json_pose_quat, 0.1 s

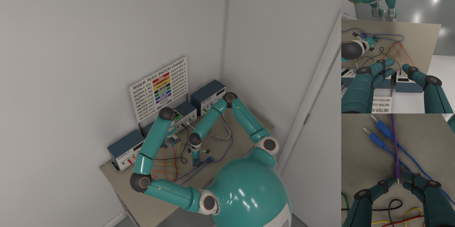R 373 1 871, -1 -2 -100, -74 67 -1, 17, tips 0 -17 145, 12 17 146, -12 17 146. L 372 186 1222, 6 1 -100, 0 100 1, 16, tips 0 17 145, 12 -16 146, -12 -17 147. Base. Camera -299 598 2305, 57 -37 -74, -62 -78 -8
{"right": {"position": [0.373, 0.001, 0.871], "rotation": [0.010, 0.407, -0.913, 0.008], "gripper": 0.017, "thumb": [0.000, -0.017, 0.145], "index": [0.012, 0.017, 0.146], "middle": [-0.012, 0.017, 0.146]}, "left": {"position": [0.372, 0.186, 1.222], "rotation": [0.029, 0.000, 1.000, 0.003], "gripper": 0.016, "thumb": [0.000, 0.017, 0.145], "index": [0.012, -0.016, 0.146], "middle": [-0.012, -0.017, 0.147]}, "base": [0.000, 0.000, 0.000]}

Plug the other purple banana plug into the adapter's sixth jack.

{"right": {"position": [0.378, -0.002, 0.869], "gripper": 0.019, "thumb": [0.000, -0.019, 0.146], "index": [0.012, 0.017, 0.147], "middle": [-0.012, 0.018, 0.147]}, "left": {"thumb": [0.000, 0.017, 0.146], "middle": [-0.012, -0.016, 0.146]}}
